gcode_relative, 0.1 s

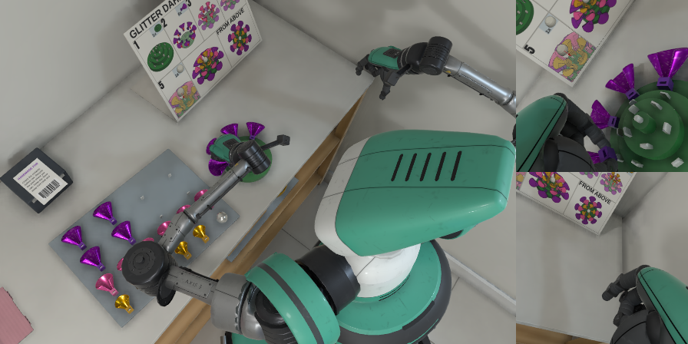R 388 -332 1032, -1 -1 -100, 100 -1 -1, 52, tips 15 1 125, 15 92 126, 6 43 74, -10 40 66, -22 39 59. L 482 43 850, 1 8 -100, -100 8 -1, 2, tips 16 -34 124, 16 -58 125, 7 -45 62, -10 -42 56, -22 -42 51. Camera 27 384 1938, 31 -32 -89, -59 -80 8

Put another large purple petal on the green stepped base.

T2 G91 G1 X0.1 Y0.0 Z-1.5 A0.0 B0.0 C0.0 S0.1
